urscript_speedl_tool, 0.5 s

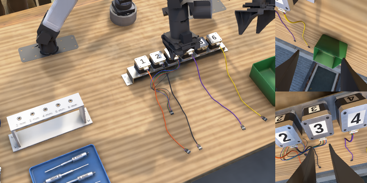R 164 869 758, 19 93 -33, 92 -5 39, 28. L 410 846 854, 5 75 -66, 89 27 37, 75. Camera 961, 4 82 58, 100 -5 0

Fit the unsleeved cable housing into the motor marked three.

speedl(in_tool([-0.008, -0.010, -0.133, -0.07, -0.12, -0.13]), a=5) # right
rq_move(161) # right
speedl(in_tool([0.000, 0.000, 0.000, 0.00, 0.00, 0.00]), a=5) # left
rq_move(0) # left
